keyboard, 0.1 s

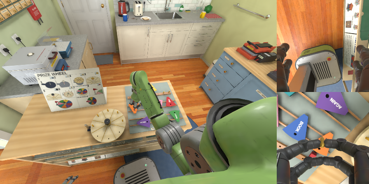R 11 639 395, 0 100 1, -69 1 -72, 3, tips 18 -10 130, 18 9 130, -18 6 129, -18 -6 129. L -413 928 -85, 0 100 0, -4 0 100, 126, tips 18 74 147, 18 -74 147, -18 -74 147, -18 74 147. Base. Head -20 52. Camera 1612, 2 79 62, 100 -2 0

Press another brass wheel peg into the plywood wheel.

R> a16 r1 s17 x3
